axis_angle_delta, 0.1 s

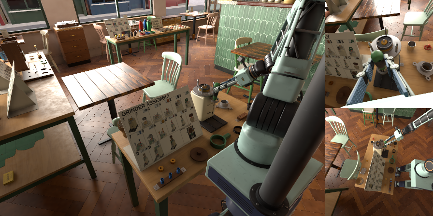R 412 -263 256, 72 26 -64, 34 -94 0, 32. Base. Camera -136 486 734, 68 -46 -57, -58 -82 -3

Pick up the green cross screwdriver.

position: -0.1 -0.2 -2.0; rotation: 0.00 -0.40 -0.92 0.1; gripper: 0.0
base: 0.0 0.0 0.0
